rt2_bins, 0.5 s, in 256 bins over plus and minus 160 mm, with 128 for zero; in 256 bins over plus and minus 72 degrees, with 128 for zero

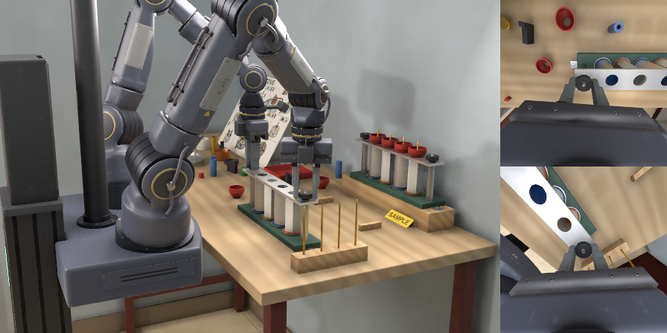R 403 -155 129, 0 0 -100, 85 -53 0, 30. L 397 125 129, 0 0 -100, -7 -100 0, 30. Base. Camera -245 -1334 549, 39 89 -26, 92 -40 0

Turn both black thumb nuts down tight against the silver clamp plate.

0 128 128 128 128 128 22 255 128 128 128 127 128 25 255 128 128 128
